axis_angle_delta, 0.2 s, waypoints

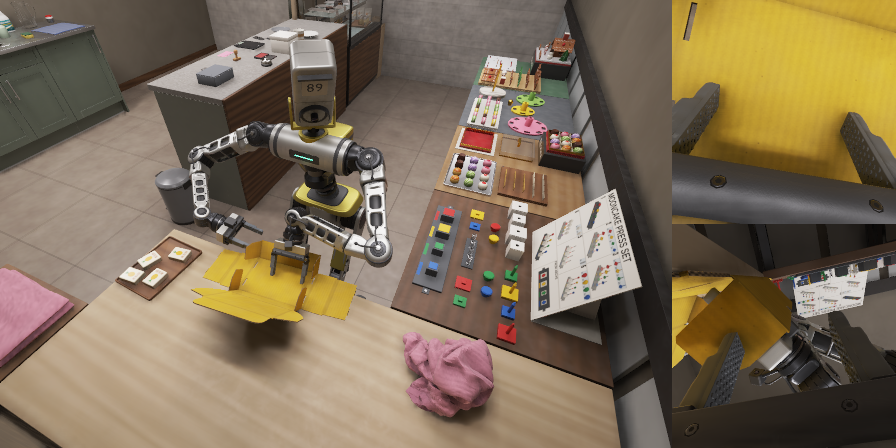R 326 -98 906, -14 96 -24, -99 -14 -1, 70. L 390 80 868, 53 7 -84, 14 -99 0, 100. Base. Camera 943 540 1780, -65 -32 -69, -45 89 0

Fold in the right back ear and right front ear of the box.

right position: 0.5 1.6 0.1; rotation: -0.57 0.81 0.11 0.2
left position: 0.0 0.0 -1.7; rotation: -0.03 1.00 0.04 1.5; gripper: 10.0
base: 0.0 0.0 0.0
